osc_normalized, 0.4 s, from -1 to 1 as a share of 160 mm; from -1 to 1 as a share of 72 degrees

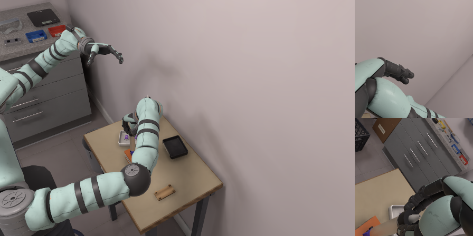R 512 7 1006, 0 0 -100, -25 97 0, 20, tips 12 22 104, 20 53 105, 5 56 106. L 470 75 1316, -31 -95 -4, -95 31 -3, 81, tips 13 10 103, 18 -89 104, 3 -89 105. Base. Camera 173 -765 1905, 42 58 -70, 84 -55 5

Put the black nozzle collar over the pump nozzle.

[-0.005, 0.009, -0.008, 0.000, 0.000, 0.000, 0.88, 0.000, 0.000, 0.000, 0.000, 0.000, 0.000, 0.000, 0.000, 0.000, 0.000, 0.000, 0.000, 0.000, 0.000, 0.000, -1.00, 0.000, 0.000, 0.000, 0.000, 0.000, 0.000, 0.000, 0.000, 0.000, 0.000, 0.000, 0.000]
